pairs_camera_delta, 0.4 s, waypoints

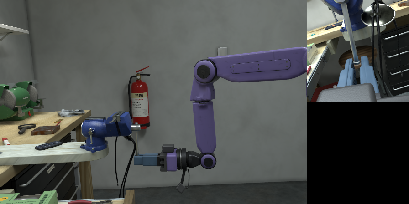R -47 183 857, -99 3 13, 13 -4 99, 13. Camera 1135, -5 -99 -14

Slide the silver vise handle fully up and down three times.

position x=+0 y=-9 z=+0 grip=-6
